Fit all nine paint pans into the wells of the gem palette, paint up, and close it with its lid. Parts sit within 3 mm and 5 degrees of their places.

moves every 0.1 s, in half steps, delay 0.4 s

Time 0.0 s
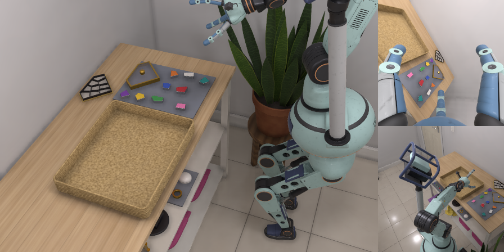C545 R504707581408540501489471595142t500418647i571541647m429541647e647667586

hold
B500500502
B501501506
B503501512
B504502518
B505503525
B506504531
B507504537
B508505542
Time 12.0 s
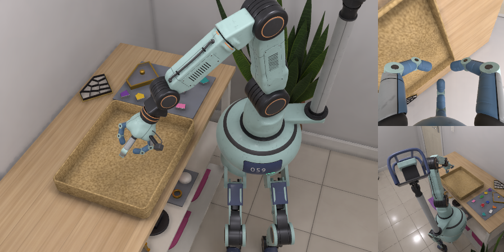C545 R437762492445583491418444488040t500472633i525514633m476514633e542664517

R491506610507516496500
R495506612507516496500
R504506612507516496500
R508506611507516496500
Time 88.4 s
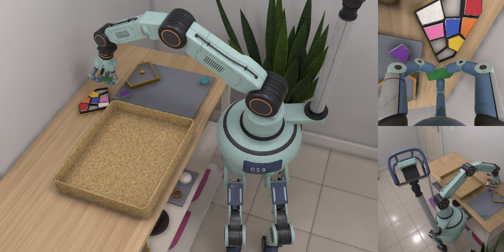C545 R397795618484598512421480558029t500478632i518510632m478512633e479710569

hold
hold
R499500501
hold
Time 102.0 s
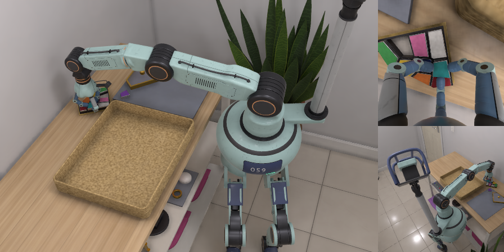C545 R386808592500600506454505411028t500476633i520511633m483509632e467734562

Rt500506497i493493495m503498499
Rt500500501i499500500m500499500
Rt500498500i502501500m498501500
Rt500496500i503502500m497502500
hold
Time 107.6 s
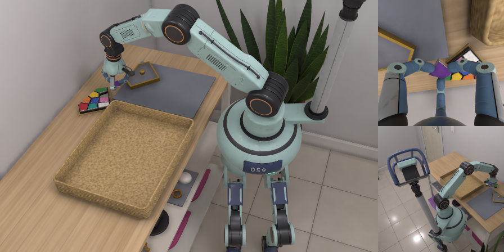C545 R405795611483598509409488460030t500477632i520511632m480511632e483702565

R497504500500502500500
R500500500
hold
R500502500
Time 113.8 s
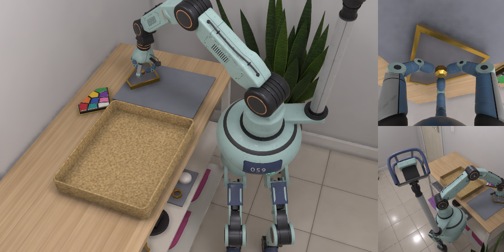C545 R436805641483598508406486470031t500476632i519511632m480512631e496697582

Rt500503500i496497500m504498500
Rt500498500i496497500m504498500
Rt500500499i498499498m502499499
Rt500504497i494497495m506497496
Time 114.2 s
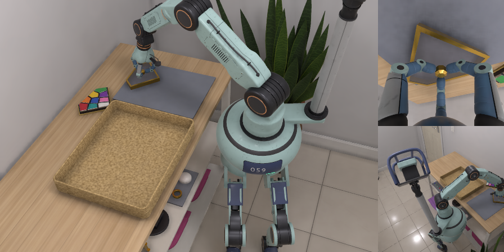C545 R436805641483598508406486470021t500481632i516509633m484509633e496697582

Rt500508496i490495493m510495493
Rt500506497m509495494
Rt500504498i493496496m507496496
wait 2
R500484500
R495464497503500503500
R477444480509502510500
R457436461516506518500
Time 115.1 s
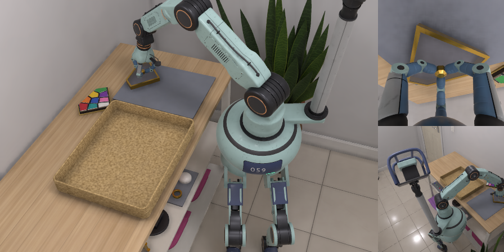C545 R436805641483598508406486470019t500482632i515508632m485508632e496697582

R434446441518508527500t500505497i491496495m508496495
R418464429517508531500t500506496i490495494m509496494
R409480423507508526500t500507495i489495493m510495493
R408494424496508514500t500507496
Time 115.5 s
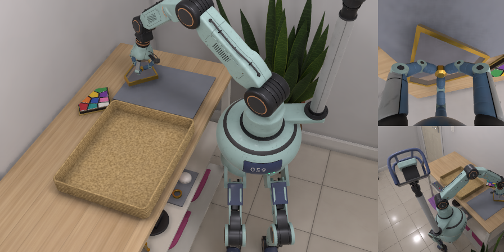C545 R432796639478597513406483470019t500482632i515508632m485508632e498690575

R404504422489508502500m509495494
R404510425482508492500
R412520434481508479500
R424528445483508467500
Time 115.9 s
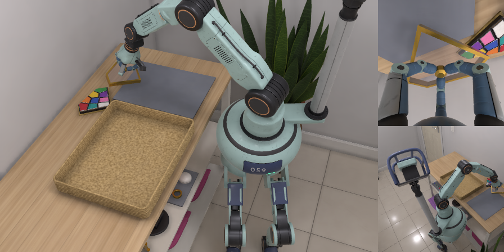C545 R414789624462590523409468474018t500482632i515508632m486508631e494688563

R443534457488506468500
R466534474492504483500
R485524486497502494500
Rt500507495m509496495
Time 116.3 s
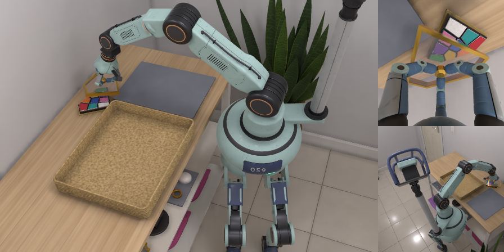C545 R394792608473595514404476484018t500482632i515508632m486508631e480704562

hold
hold
R499500501
R499504501497498497500
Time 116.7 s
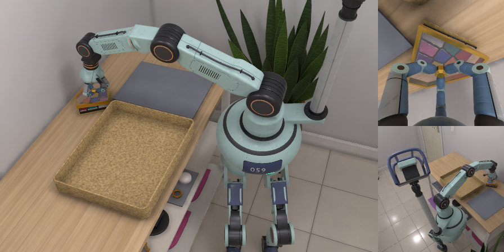C545 R388799603486598510402487488018t500482632i515508632m486508631e474715563

R501510501496498496500
R500516503492498494500
R499516501492498494500
R500516503496498496500
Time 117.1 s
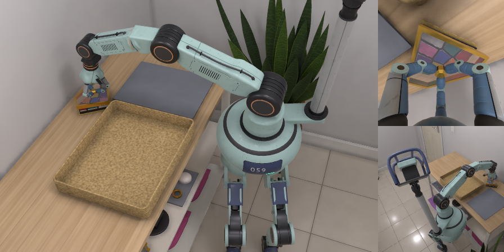C545 R388799603486598510402487487018t500482632i515508632m486508631e474716563

R501512501
R500512500
R500512500
R500514500
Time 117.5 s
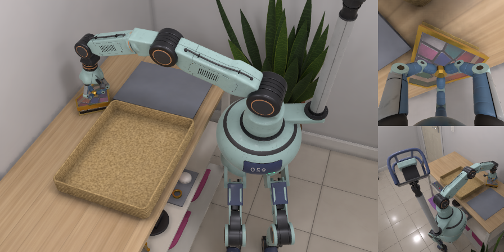C545 R388802603490599505401491486018t500482632i515508632m486508631e472722566

R500514500
hold
hold
hold
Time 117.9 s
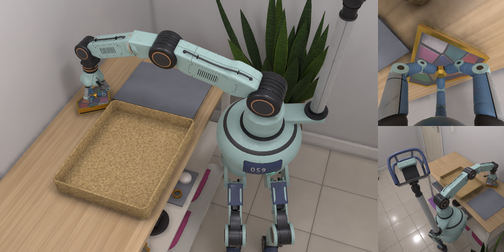C545 R388805603491599505401491486018t500482632i515508632m485508632e472723566

R497504505i490494493m509497495
R494504511500498500500
R490502519500496500500
R489502526500496500500
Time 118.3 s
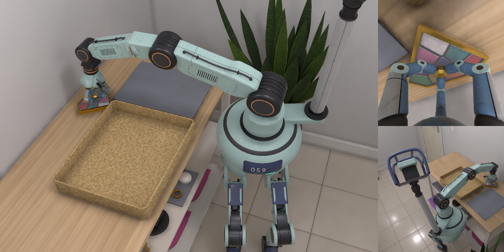C545 R388806603490599505401491486018t500482632i515508632m486508632e472724566

R488502529500496503500
R490502528501494504500
R491502529503494506500
R492502534503494506500
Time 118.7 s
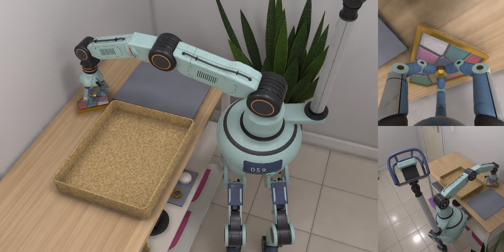C545 R387806606490599505402491484018t500482631i515508632m486509631e471729569

R495500534504494504500
R498500531503494503500
R501500531501494501500
R504500529501492501500
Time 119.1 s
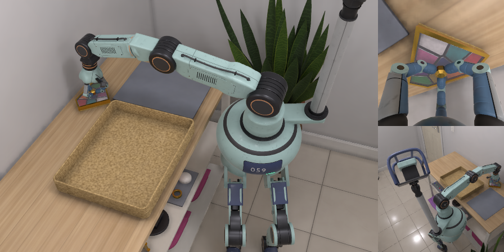C545 R385806612487599505403488480019t500482631i515508632m486509632e471733572

R504500523
R504500513
R501502507500498500500
hold
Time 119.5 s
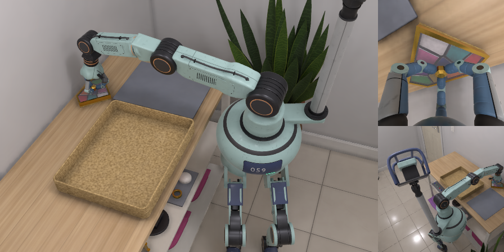C545 R385806619485599506404487475019t500482631i515508632m486509632e472737576

hold
Rt500505497i492496495m507497497
Rt500502499i497498498m502499499
Rt500499500i501500500m499500500
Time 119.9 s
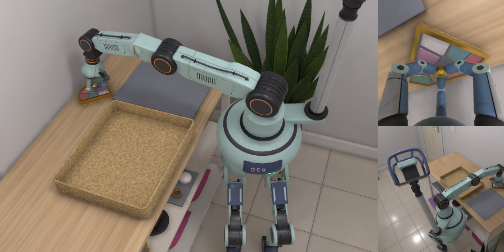C545 R385806620485599506404487473019t500482631i515508632m486509632e472739577

Rt500496500i503501500m497502500
Rt500495500i503502500m496502500
hold
Rt500499500
hold
R499498499t500496500i505503500m495503500
R500484500t500494501m494503500
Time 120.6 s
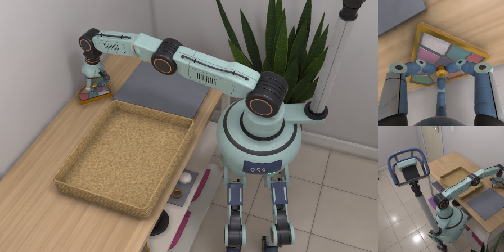C545 R385806621485599506404487473026t500478631i519510632m483511632e472739577

R500464500i505503500
R501436499
R501414499
R506416497501500501500
R512436495501500501500
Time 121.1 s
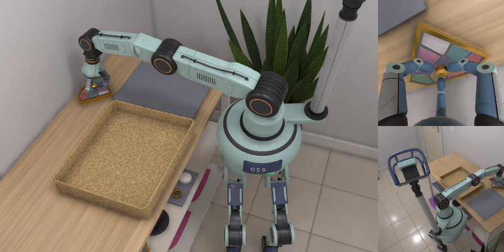C545 R385804621485599506405487473037t500474632i523513632m478514632e472738578

R516438491501500504500
R519442491501500504500
R531448486504500507500
R545456478507500510500
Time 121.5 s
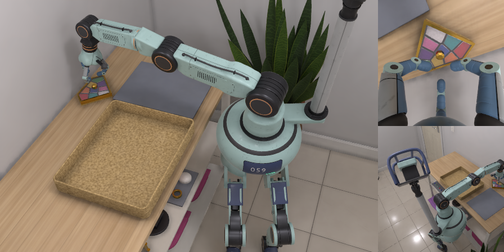C545 R386787620484598507405486473040t500472632i525514633m476514632e474729576

R554460473508500512500
R565472468508500515500
R579490462510500518500
R581500462510500518500
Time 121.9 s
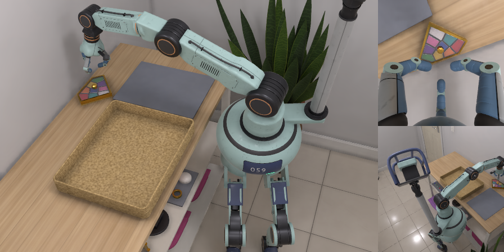C545 R391776618479597509405482473041t500472632i525514633m476514632e482705569

R564502470506500513500
R536504484503502506500
R514504495
hold
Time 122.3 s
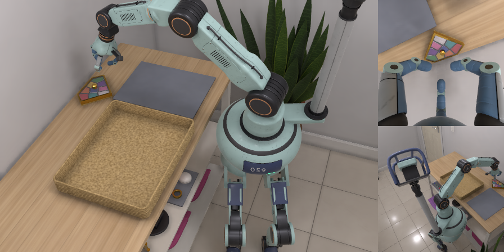C545 R406771611466593516409472471041t500472632i525514633m476514632e498682556

hold
hold
hold
hold
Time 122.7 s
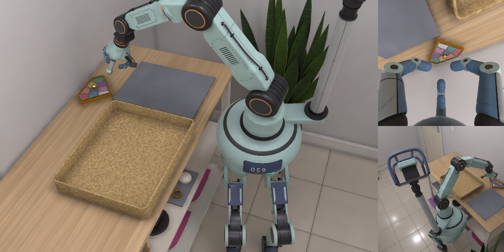C545 R412771608462591518410468471041t500472632i525514633m476514632e503678553

hold
hold
hold
hold
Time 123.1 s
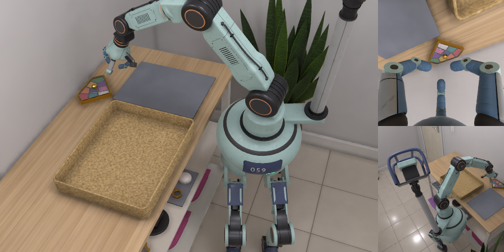C545 R412771608462591518410468471041t500472632i525514633m476514632e502678553

hold
hold
hold
hold
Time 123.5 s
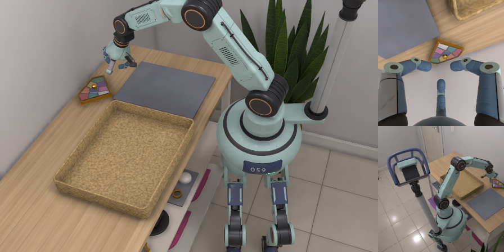C545 R412771608462591518410468471041t500472632i525514633m476514632e502678553

done
